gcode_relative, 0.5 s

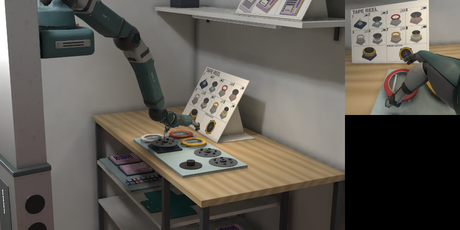R 690 245 48, 35 64 -68, 91 -41 8, 96, tips 15 -20 118, 21 114 120, 4 114 121. Camera -561 -1610 675, 53 81 -24, 84 -54 0

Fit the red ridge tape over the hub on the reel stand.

G91 G1 X-0.3 Y-1.3 Z-10.4
